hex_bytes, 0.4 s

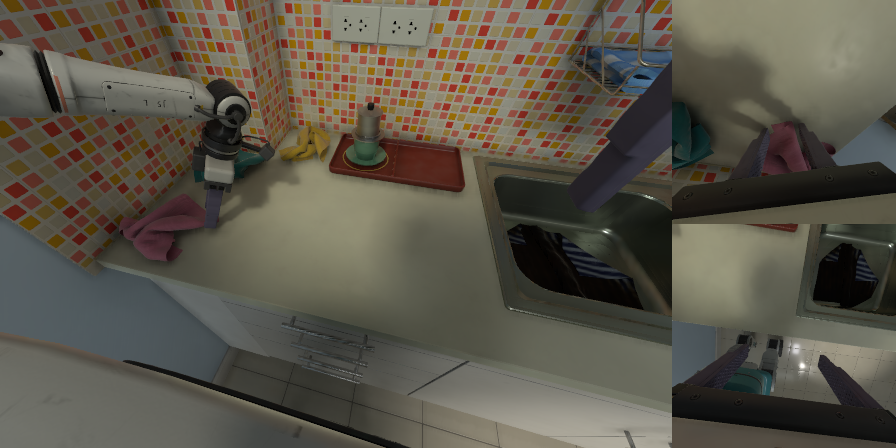R 250 113 115, 0 100 0, 97 0 -25, 128. L -293 409 391, -41 90 -14, 31 0 -95, 54. Base. Head 14 49. Camera 427, 0 75 66, 100 0 0

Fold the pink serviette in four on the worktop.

8008008008008008000008037FC83B800800800945800800800800800
